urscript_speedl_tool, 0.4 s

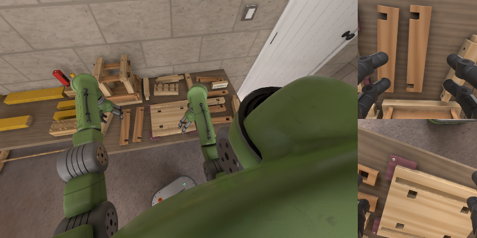R 77 662 359, 0 100 0, -86 0 -51, 126, tips 18 -74 147, 18 74 147, -18 74 147, -18 -74 147. L -370 626 378, 0 100 0, -98 0 -18, 70, tips 18 43 147, 18 -43 147, -18 -43 147, -18 43 147. Base. Head -31 59. Camera 833, 0 86 51, 100 0 0

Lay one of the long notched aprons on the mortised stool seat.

speedl(in_tool([0.000, 0.000, 0.000, 0.00, 0.00, 0.00]), a=5) # right
rq_move(0) # right
set_thumb([0.000, 0.000, 0.000]) # right
set_index([0.000, 0.000, 0.000]) # right
set_middle([0.000, 0.000, 0.000]) # right
set_ring([0.000, 0.000, 0.000]) # right
speedl(in_tool([0.000, 0.000, 0.069, 0.00, 0.00, 0.00]), a=5) # left
rq_move(129) # left
set_thumb([0.000, -0.010, -0.003]) # left
set_index([0.000, 0.016, -0.003]) # left
set_middle([0.000, 0.016, -0.003]) # left
set_ring([0.000, -0.016, -0.003]) # left
set_base([0.000, 0.000, 0.000])
set_head([0.00, 0.00])
